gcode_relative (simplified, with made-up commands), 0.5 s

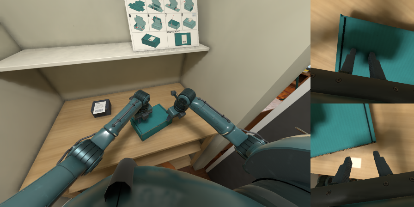R 473 -213 122, 27 11 -96, 35 -94 -1, 50. L 523 -36 87, 14 6 -99, 35 -94 -1, 29. Base. Head -14 43. Camera 108 -19 608, 71 -17 -68, -24 -97 0

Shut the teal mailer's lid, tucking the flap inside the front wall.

T2 G91 G1 X1.8 Y0.4 Z46.4 A0.0 B0.1 C-0.5 S29.7
